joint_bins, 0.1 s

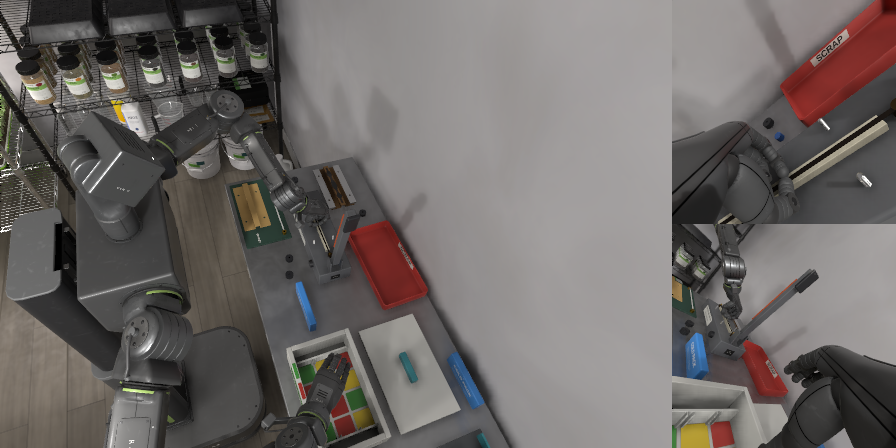R joints 119 119 -122 125 124 -46 -56, 365 -340 1041, 31 33 -89, 61 65 45, 81, tips 13 -11 103, 18 89 104, 3 89 105, -11 90 102, -24 88 86. L joints 92 42 -117 113 40 -64 98, 520 150 917, 0 -1 -100, -99 -11 0, 0, tips 14 -33 90, 16 -46 91, 5 -37 57, -8 -34 52, -17 -33 47. Torso joints 762. Base. Camera 232 -575 1978, 26 54 -80, 93 -35 7

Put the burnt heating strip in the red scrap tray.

128 128 128 128 128 128 128 255 128 128 128 128 128 128 128 128 128 128 128 128 128 128 128 128 128 128 129 128 128 128 0 128 128 128 128 128 128 128 128 127 128 128 127 128 128 127 128 128 128 128
